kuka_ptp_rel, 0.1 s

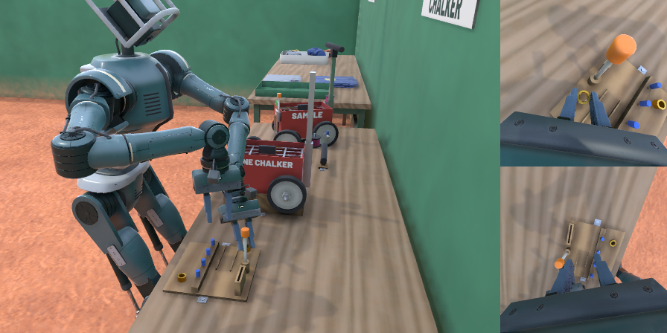R joints 77 68 -79 112 -100 91 104, 426 -330 942, 6 -6 -100, -87 -50 -2, 38. L joints 73 -13 -110 63 -123 38 40, 469 -228 799, 34 -48 -81, -82 -57 -1, 23. Torso joints 399. Base. Camera 734 -1207 1459, -23 89 -38, 97 25 0

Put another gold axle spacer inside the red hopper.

L: PTP_REL {A1 2.52, A2 2.34, A3 0.13, A4 4.94, A5 -0.15, A6 1.25, A7 2.27}
L: GRIP(0.0)
